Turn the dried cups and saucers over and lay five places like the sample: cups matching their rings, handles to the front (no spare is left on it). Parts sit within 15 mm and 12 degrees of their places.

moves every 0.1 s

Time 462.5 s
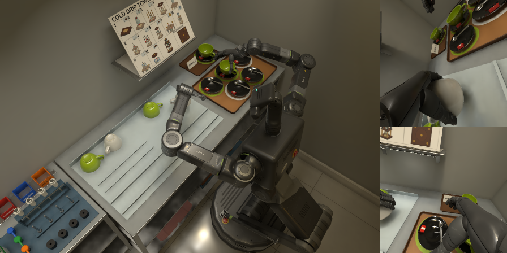C554 R550770552456586473438493578096t515479618i521614619m504615620r487616617l473609599e661755537 L494797510475597505486501401087t515504625i522401625m504403626r488408622l472407608e484755408

R480475456492494518500 L513477486500495488500
R480478455492494517500 L509480489500494485500
R479478456492495517500 L505482492500493483500
R478478456492495518500 L503483493501492482500
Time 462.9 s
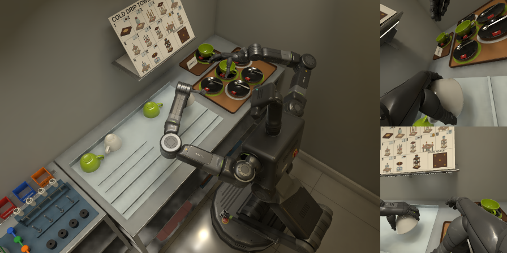C554 R541761533440569460435486574096t515479618i521614619m504615620r487616617l473609599e662754537 L498789506497600504496504400087t515504625i522401625m504403626r488408622l472407608e483753404

R478477456492494518500 L502482493501492482500
R479477455492494518500 L503482493501492482500
R479477456492494518500 L504482493501492482500t501473502i498521501m501511499
R478478455492494518500e481495507 L503482493501492481500
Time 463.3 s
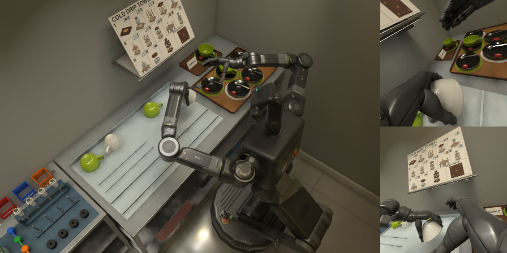C554 R531750514429546447433477571096t515479618i521614619m504615620r487616617l473609599e658754538 L500782503522597507509505401087t514504625i522402625m504403625r488408622l472407608e482755400

R478478455492495517500e475499508 L502483493501492481500e497504496
R482482462493495514500 L503484493500492482500e497503491
R488487475495497510500 L503483493501492482500e497503491
R495492487497499506500 L504483493501492482500
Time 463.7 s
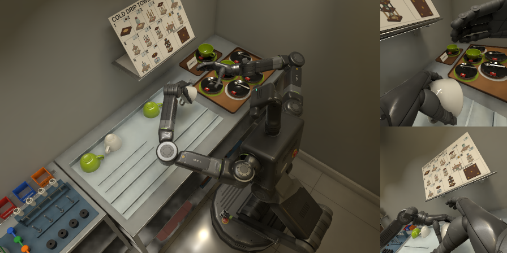C554 R525743501425528440433472569096t515479618i521614619m504615620r487616617l473609599e648755541 L502776501547587513522503402087t514504625i521402625m504403625r488408622l472407608e480757396

L504483492501492482500
L504484492501492482500
L504484492501492482500
L504484493500492482500
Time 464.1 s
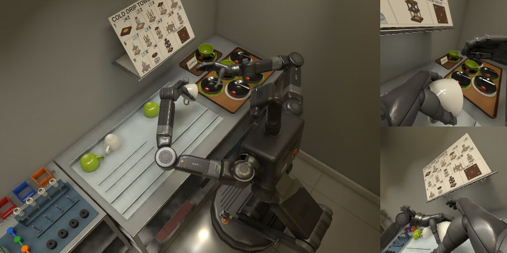C554 R525743500425527439434472569096t515479618i521614619m504615620r487616617l473609599e647756542 L505769499566572521533497406087t514504625i521402625m504403625r488408622l472407608e479759391

R500499499 L504484493500492482500
L505485492501492482500
L505485492501492482500
L505485492501492482500
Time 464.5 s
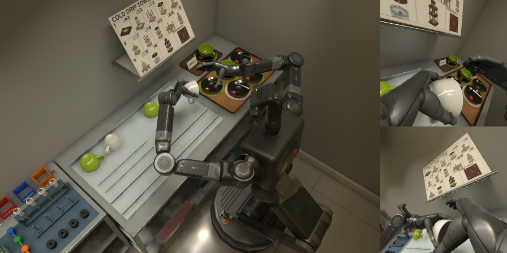C554 R524743500425527439434472569096t515479618i521614619m504615620r487616617l473609599e647756542 L507762497579552531543488410087t514504625i521402625m504403625r488408622l472407608e478762386

L505485492501492482500t502474502i498521502
L505485492501493482500e499503486
L505485492501493482500
L506485492501492482500
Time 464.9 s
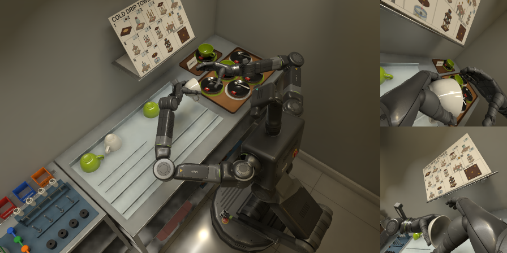C554 R525743500425527439434471569096t515479618i521614619m504615620r487616617l473609599e647756542 L509756494586529541548478415087t514504625i521402625m504403625r488408622l472407608e477764380

L506486493500492482500
L506485493501492482500
L506485493501492482500
L505487493501494486500
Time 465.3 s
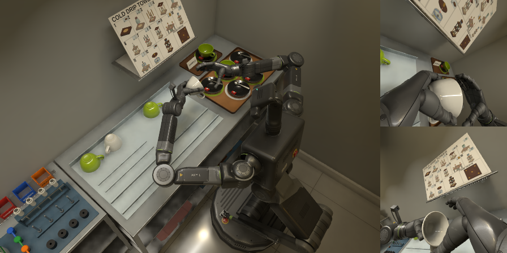C554 R524743500425527439434472569096t515479618i521614619m504615620r487616617l473609599e647756542 L512749492586506551550466420087t514504625i521402625m504403625r488408622l472407608e477765374

L505491495500496490500
L503495497500498495500
hold
L500498499500500500500
Lt503474502i498522501
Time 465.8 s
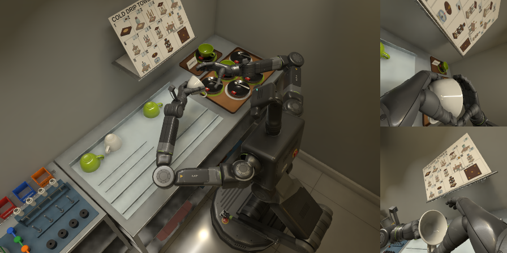C554 R524743500425527439434472569096t515479618i521614619m504615620r487616617l473609599e647756542 L512747491584500554550463422087t514504625i521402625m504403625r488408622l472407608e477764372

hold
hold
hold
hold
R501500499
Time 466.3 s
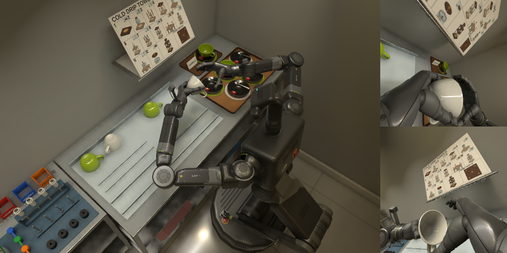C554 R524743500425527439434472569096t515479618i521614619m504615620r487616617l473609599e647756542 L512747491584500554550463422087t515505625i520402625m504404625r488408622l472407608e477764372

hold
R501500499
hold
hold
R492500494502499496500
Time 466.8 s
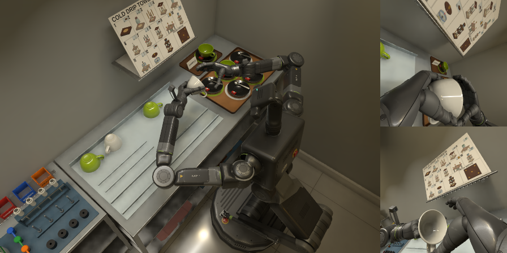C554 R525744500425527439434472569096t515479618i521614619m504615620r487616617l473609599e647756542 L512747491584500554550463422087t515505625i520402625m504404625r488408622l472407608e477764372

R484500488503499493500
R482500486503499493500
R485502488502499495500
R488503490501499497500
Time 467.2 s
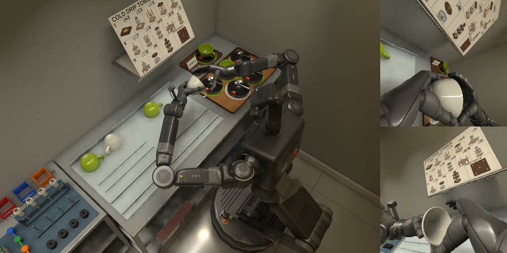C554 R518745496429536439430475567096t515479618i521614619m504615620r487616617l473609599e638751542 L512747491584500554550463422087t515505625i520402625m504404625r488408622l472407608e477764372

R491502491t500504502i500499501m500497502r500497502l499496503
R492503491t500506503i500497502m500495503r500495503
R493503492m500494503r500494503
R496502494t500504503i500496503m500494503r500495503
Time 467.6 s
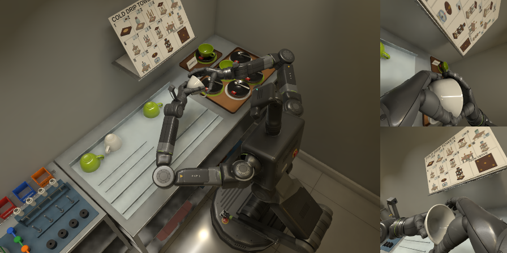C554 R514747492430537439430476567096t515484621i521612620m504611623r487611619l472606601e632751543 L512747491584500554550463422087t515505625i520402625m504404625r488408622l472407608e477764372

R499499498t500503502i500496503 Lt502475502i499522501
Rm501500500r500498501
Rt500507502i500495502m500497501r500493501l500496503
R501499499t500516504i500490503m500494501
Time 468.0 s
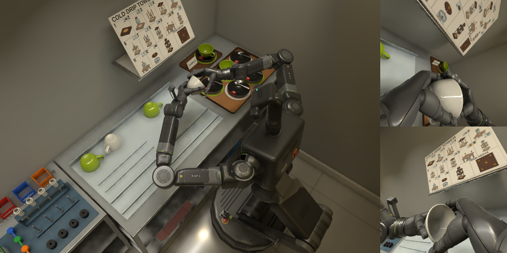C554 R514747492430536439430476567096t515487623i521609623m504608624r487607621l472604602e632751543 L512747491584500554550463422087t514506625i520403625m504404625r488408622l472407608e477764372

Rt500527505i500485504m500490502
Rt500529504i500485504m500491501
Rt500529504i499485504r500495500l500499501
Rr500494501
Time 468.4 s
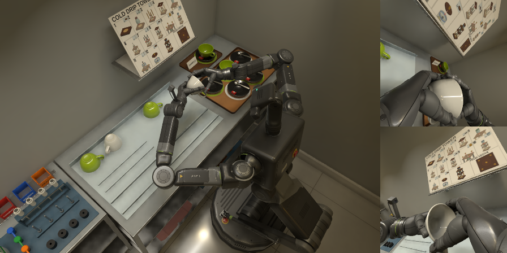C554 R514747492430536439430476567096t515492624i521607624m504599626r487605621l472601604e632751543 L512747491584500554550463422087t514505625i520403625m504404625r488408622l472407608e477764372

Rt500526503i499483504 L502499499t501481503i499516502m501507500
Rt500527503 Lt500494501i500505501m500502500
Rr501494501 Lt500501500i500499500m500499500r500499500
Li500499500m500499500r500498500l500499499
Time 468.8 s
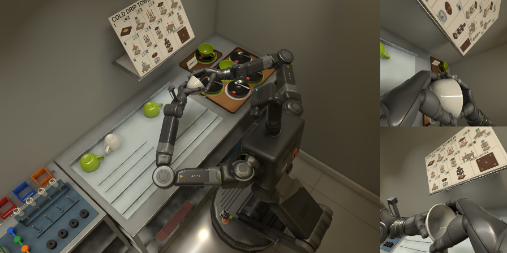C554 R514747492430536439430476567095t515492624i521605624m504599626r487605621l472600605e632751543 L512747491585500553550463422089t514506625i520401625m503403625r488408622l472407608e477764372

Lt500502500i500499500m500499500r500497500l500498499
Lt501502499i500498500m500499500r500497500l500497499
Lt501505498i500497500m500494500r500493500l500493497
Rt500525503i498485504m501496500r501492501 Lt501507497i500492498m501489499r500486499l499486493
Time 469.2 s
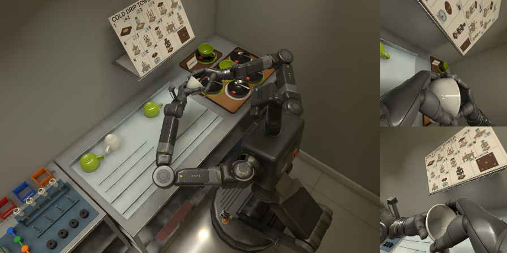C554 R514747492430537439430476567094t515493624i522605624m503599626r487605621l472600605e632751543 L512747491585500553550463422095t515509624i520398625m503399625r488404622l472405607e477764372

Lt500505499i501491497m501491499
Li501492497m500496499
R502498500 L499499499t500502499i502491496m500499499r500496499l500496497
R507496504 L494502494t501505497i502489494m500496497r500494497l501496497
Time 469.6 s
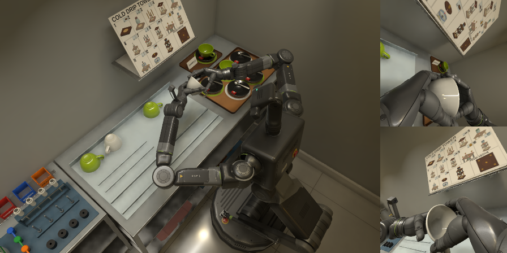C554 R514747492430537439430476567095t514493624i521606624m503599626r488605620l472600605e632751543 L512747491585500553549463422096t515514622i520393624m504391624r488391621l472394601e477764372

R513493509 L488505489i502488493
R517493514501501499500t503524503m501494500r499497501 L484507487500500502500i502488492l499494496
R519495518502502497500t504524503r499502500e527492496 L485508489501501504500t500501500i500498498r500499499l499496497
R522499526502503495500e530492494 L485509492501504507500t500503498i499500498m500497498r500497498l500496497
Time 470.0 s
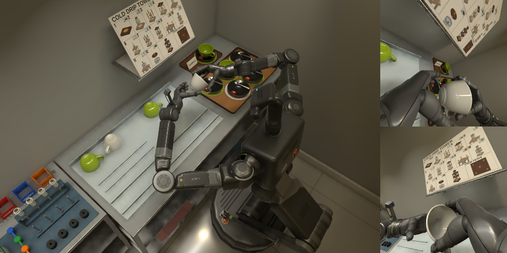C554 R520745498430539440430476567094t513494624i521606624m503600626r488599622l472599605e641750542 L507750487585502553550464421096t516519619i522382618m504387621r488386618l472389598e478768367

R524502533503503493500 L486509496500506511500i499502500m500497498l500497497
R527507539505504490500 L487509500500507514500
R528510543505505488500 L488510502500507516500
R529511545506505488500 L488510502501508517500
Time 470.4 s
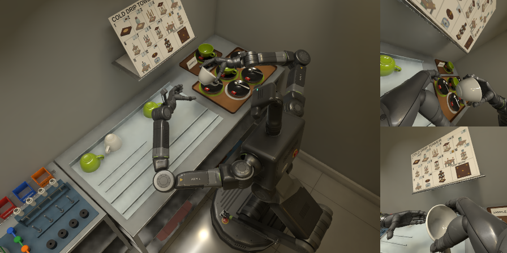C554 R530749515432551447431482570094t514494625i521606624m503600626r487600622l472599605e654750539 L501756486587519545548473417096t516522618i521384618m504384620r488383616l473389597e478770370

R528510544506504488500 L488509502501508518500
R529510544506505488500 L488510502500508518500
R529511544506505488500 L488509501500508518500e499493513
R529511544506505488500 L488509501501509518500e499493513
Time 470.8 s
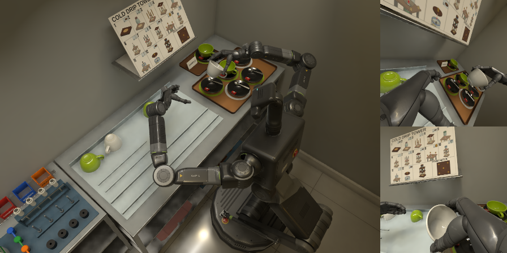C554 R542755534439567457434487574094t514494625i521606624m503600626r487600622l472599605e662753537 L495761487585541534543485411096t516522617i521384618m504384619r488383616l473389598e477769376

R528511544506505488500t503523503i497483504m502494501e507502496 L488509501501509517500
R527510544506505488500e506499497 L488509502500508517500
R527510543506505488500e504500498 L488510501500508518500
R528511544506505488500e501500499 L489510501501508518500
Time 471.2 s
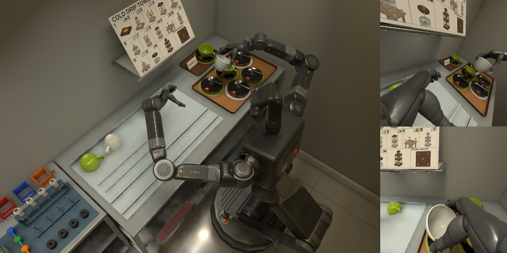C554 R553760554449579467437492577094t515494625i520606624m504600626r487600622l472599605e665754535 L489766487575561524534495406096t516522617i521384618m504384619r488383616l473389598e477766381

R528511545506506487500e500499500 L489510501501508517500
R527510544506506488500 L489510501500508517500
R526511542506505488500 L489509501500508518500
R527512544506505487500 L489510501501508518500
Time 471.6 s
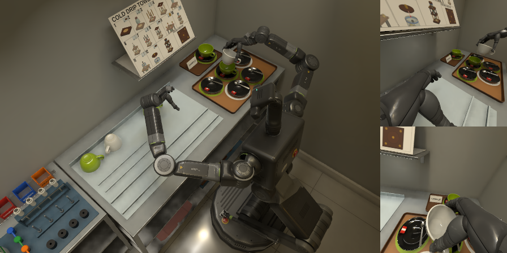C554 R565766574462590477442496582094t516494625i520606624m504600626r487600622l472599605e665754535 L484772488560579516523503403096t516522617i521384618m504384619r488383616l473389598e478764386

R527511544506505488500 L489510501501508517500
R527511544507505488500t500523503i499484504 L489511500501508517500
R527511543507505488500 L490511500501508518500
R527511543506505487500e488493503 L490511500500508518500
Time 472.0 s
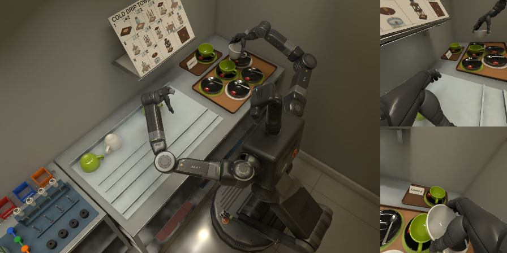C554 R577773594477597488448498585094t515493625i520606624m504600627r487600622l472599605e662754537 L479777489539591511510507401096t516522617i521384618m504384619r488383616l473389597e478763388

R527511544506506488500 L489511500500508518500
R527510545507506488500 L489511501501509518500
R525511542506505488500 L490511501501509517500
R519508532505504491500 L490511500500508517500
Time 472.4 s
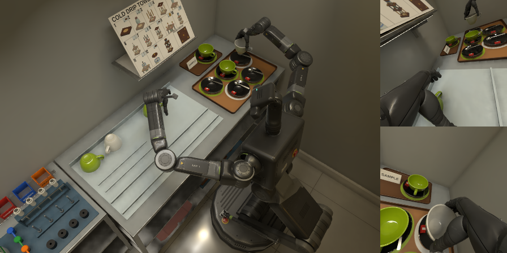C554 R589778614494600497454500589094t515494625i520606624m504600627r487600622l472599605e656751539 L473783489516598507495508400096t516522617i521384618m504384619r488383616l473389597e479762390

R513504521504503494500 L490511500500508517500
R506500509502501497500t500522503 L490511500501508517500e500498500
L490512500501508517500
L489512499501508518500
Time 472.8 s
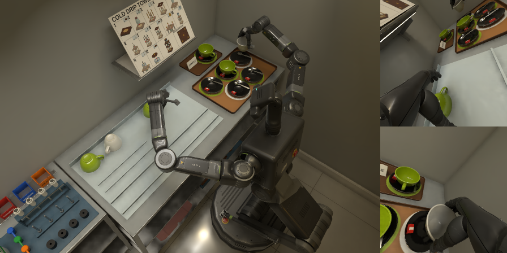C554 R592780620500600500456500590095t515493625i520606624m504600627r487600622l472599605e653751540 L468788490492599507482505402096t516522617i521384618m504384619r488383616l472389597e478762390

R500498498501500500500 L490512499501508517500
L493509499501506513500
L495506499500504509500
hold
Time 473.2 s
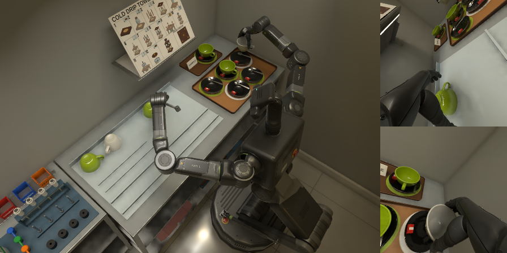C554 R592780620500600500456500590095t515493625i520606624m504600627r487600622l472599605e653751540 L463792490473596508472500404096t516522617i521384618m504384619r488383616l472389597e478763389

L499500499500501501500
hold
R500497498
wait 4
R499496498
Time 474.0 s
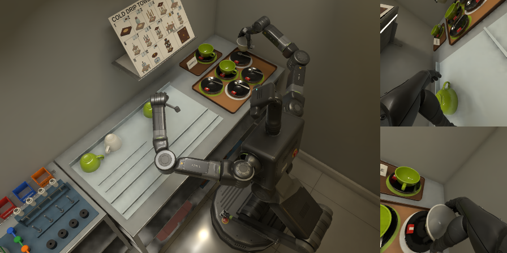C554 R592780620500600500456499590095t515493625i520606624m504600627r487600622l472599605e653751540 L463793490472596508471500404096t516522617i521384618m504384619r488383616l472388597e478763389

hold
hold
hold
R500510499499500501500 L489508508i500501501
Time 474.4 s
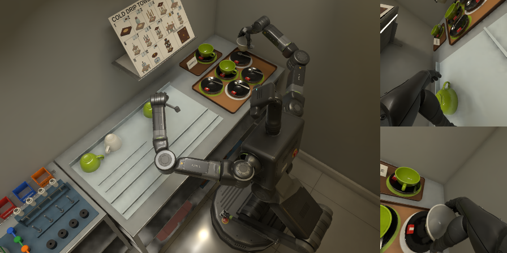C554 R592780620500600500456499590095t515493625i520606624m504600627r487600622l472599605e653751540 L463793490472596508471500404096t516522617i521384618m504384619r488383616l472388597e478763389

R499523500498500502500t500521503i499484504 L478517518
R499531501498500502500 L473523523
R499529501498500502500 L474521522
R500524500498501502500 L478521517501500501500
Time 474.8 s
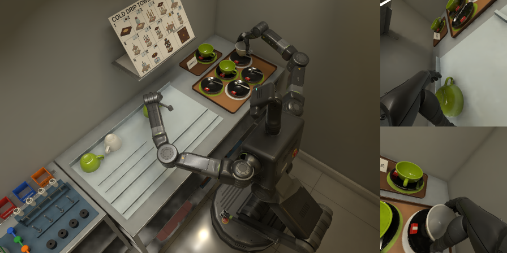C554 R591792621497600497456501590095t514493625i521606624m504600627r487600622l472599605e654755540 L453801499472596508471500404096t516522617i521385619m504384619r488383616l472388597e481767400

R500520499499501502500 L483521512t500498502i500503502m500503502r500504502l500509506
R500514498499500502500 L488521508t500496503i500505503m500505503r500506503l500511507
R500508498 L492520505i500505503m500505503r500506503
R500504499 L495516503t500495502i500505503m500505503r500505503l499504502
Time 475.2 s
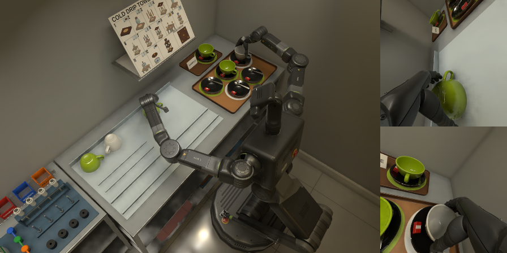C554 R591799621494600495457502590095t514493625i521606624m504600627r487600622l472599605e654757540 L447810503472596509471500404096t515519620i521389621m504388622r488389619l473401605e484771407

R500503499e498498500 L496511502t500494503i500505503m500505503r500504502l499504502
R500503498 L499505501i500505503m500505503r500504502l499506503
R500503498t501515502i499488503m500495500 Lt500496502i500506502m500505501r500504501l500505502
Rt500505501i500496501m500498500 Lt500499500i501500500m500505500r500504501l500505502
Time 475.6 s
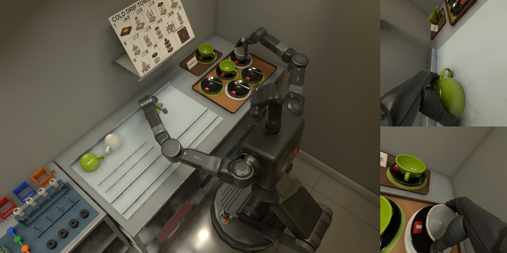C554 R591801621494600496457501590095t514493624i521606624m504600627r487600622l472599605e655757540 L446814504472595509471500404096t515514622i521395624m504394625r488393621l472408608e485772409

R501502499t500499500i500501500m500501500 Li500498499m500505500r500506500l500504501
Ri500502499m500502500r500502500l500501499 L500499499m500506500r500506500l500506501
Rt500499500i500502499m500502500r500503500l500502499 Lm500506500r500505500
Rt501500500i500502499m500503500r500504500l500503498 Lt500489504i500502501m500502501r500501500l500488495
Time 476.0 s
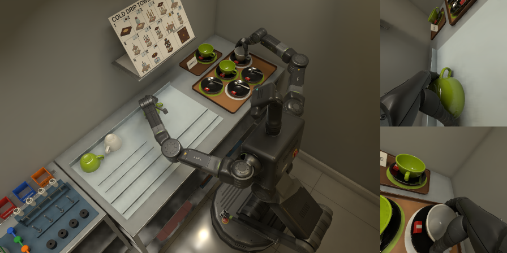C554 R591802621494600496457501590096t514489623i521609623m504601626r487602622l472599605e654757540 L446814504472595509471500404096t515516621i521393623m504398625r488400621l472415610e485772409

Rt500497499i500505497m500506498r500507499l499507496 Lt500478506i500508503m500504501
Rt500489494i500508494m500510495r500511496l500510494 Lt500468506i500514504m500508501
Rt500488493i500506496m500509495l500510494 Lt500470504i500517504m500511500l500496499
R500498498t500492496i500502499m500506497 Li499518504m500512500
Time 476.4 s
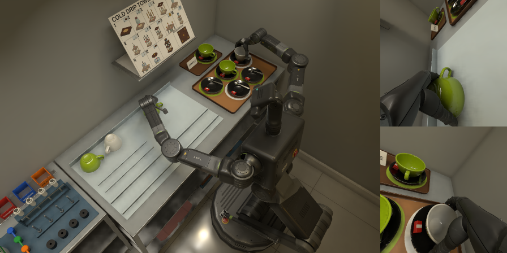C554 R591802621495600495457502590096t515480619i521615618m504610622r487612619l472608600e654757540 L446813504472595509471500404095t515506625i521394624m504398625r488400621l472401605e485772409

Rt500500499i500498502m500503499l500504497 Lt501475503m501513501
Rt502503501
Rt503502501
hold
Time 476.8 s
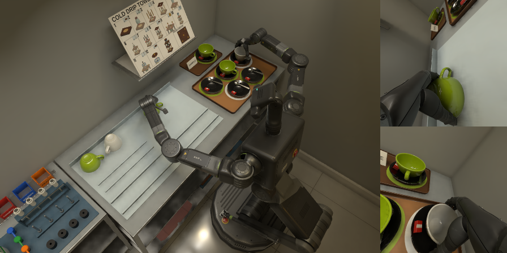C554 R591802621495600495457502590096t516480619i521614620m504613621r487614618l472611598e655757540 L446814504471595509471500404094t514505625i521396624m504398625r488400621l472400605e485772409

Rt499500500
hold
hold
Rt499500500
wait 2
R500497499 Lt501477503
R500490498
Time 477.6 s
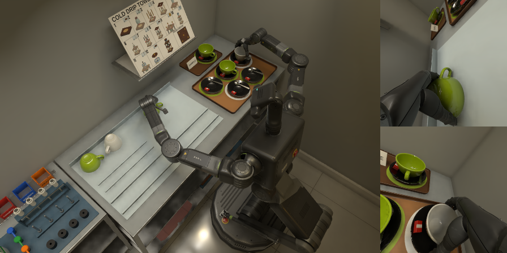C554 R591802621495600495457502590096t515481619i521613620m504613621r487614618l472611598e654757540 L446813504471595509471500404094t514505625i521396624m504398626r488400621l472400605e485773409

R500482498
R502472496
R503466492499500500500t500498499i500502498m500503498r500503498l499503498 L501499498
R498465484495499500500t499496498i500503497m500504497r500504497l499504497 L503493496
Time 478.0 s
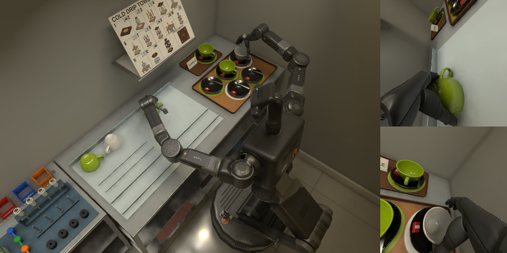C554 R592792619494600495457502590096t515480619i521614620m504614621r487614617l472611597e655755539 L446813504471595509471500404094t514506625i521396624m504398626r488400621l472400605e485772409

R490470476491499500500i500503498 L506485494e496491493
R482476467486499500500 L512478488
R477481461483498501500t500499500 L520477482
R474483458481498501500 L526476477
